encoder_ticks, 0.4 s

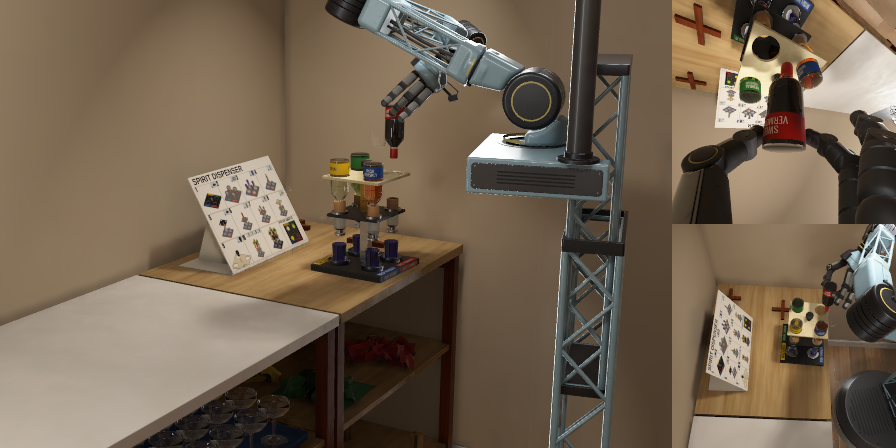R joints 0 64 -89 127 -86 -112 -41, 479 -362 457, 65 28 -71, -22 96 17, 46, tips 0 -35 175, 30 95 177, 0 34 177, -30 95 176. Torso joints 708. Base. Camera -183 2366 827, 28 -93 -24, -96 -29 1
2046,2776,1038,3490,1073,776,1582,46,0,-35,175,30,95,177,0,34,177,-30,95,176,708,0,0,2048

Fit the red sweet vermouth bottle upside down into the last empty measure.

2085,2715,1138,3497,1068,886,1386,31,0,-3,163,30,94,177,0,-15,155,-30,95,176,708,0,0,2048
